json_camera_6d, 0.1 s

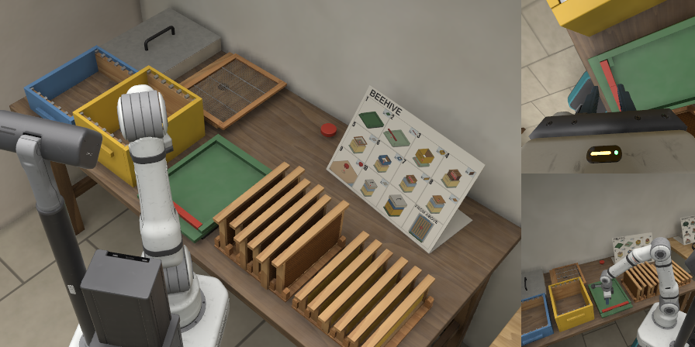R -300 -6 1945, 0 68 73, 85 -38 35, 34. Base. Camera 1552, 0 -68 -73
{"arm": {"position": [-0.300, -0.006, 1.945], "rotation": [-0.522, -0.626, 0.579, 0.853, -0.384, 0.354], "gripper": 0.034}, "base": [0.000, 0.000, 0.000]}

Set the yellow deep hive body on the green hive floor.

{"arm": {"position": [-0.299, -0.033, 1.953], "rotation": [-0.366, -0.683, 0.633, 0.931, -0.269, 0.247], "gripper": 0.034}, "base": [0.000, 0.000, 0.000]}
